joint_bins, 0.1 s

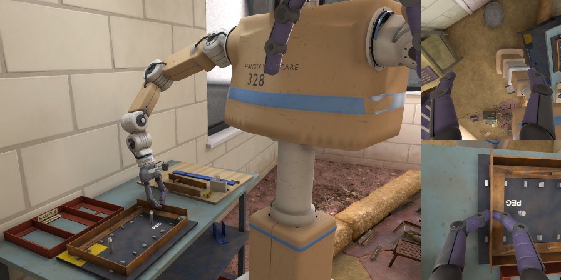R joints 37 73 -87 90 -41 10 79, 197 -412 897, -8 39 -92, 93 35 7, 0, tips 0 -6 145, 0 6 146. L joints 145 16 -146 69 -84 60 -151, 425 329 1387, 0 0 -100, 0 -100 0, 126, tips 0 75 146, 0 -74 147. Torso joints 712. Base. Camera 703 485 1391, -61 -75 -25, -77 64 -1

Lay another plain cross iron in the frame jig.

127 125 128 126 129 124 129 0 128 128 128 128 128 128 128 128 128 128 128 128 128 255 128 128 128 128 128 128 128 128 128 128
